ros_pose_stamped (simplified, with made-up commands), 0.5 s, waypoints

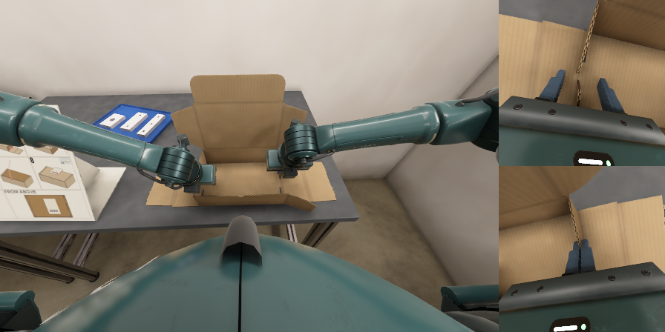R 460 -113 47, 42 0 -91, 1 -100 1, 2. L 440 129 28, 47 -2 -89, -3 -100 0, 58. Base. Head -2 50. Camera 106 -2 483, 65 -2 -76, -3 -100 0
right_pose: {position: {x: 0.4604, y: -0.1133, z: 0.0469}, orientation: {x: 0.976, y: 0.006, z: 0.216, w: 0.002}}
right_gripper: {position: 0.0017}
left_pose: {position: {x: 0.4401, y: 0.1295, z: 0.0280}, orientation: {x: 0.971, y: -0.015, z: 0.240, w: 0.005}}
left_gripper: {position: 0.0578}
base: {forward: 0.0000, left: 0.0000, turn_left: 0.000}
head: {pan: -0.033, tilt: 0.866}

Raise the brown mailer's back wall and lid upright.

right_pose: {position: {x: 0.4592, y: -0.1141, z: 0.0392}, orientation: {x: 0.976, y: 0.009, z: 0.216, w: 0.008}}
right_gripper: {position: 0.0000}
left_pose: {position: {x: 0.4560, y: 0.1293, z: 0.0138}, orientation: {x: 0.970, y: -0.015, z: 0.241, w: 0.006}}
left_gripper: {position: 0.0243}
base: {forward: -0.0002, left: 0.0003, turn_left: 0.000}
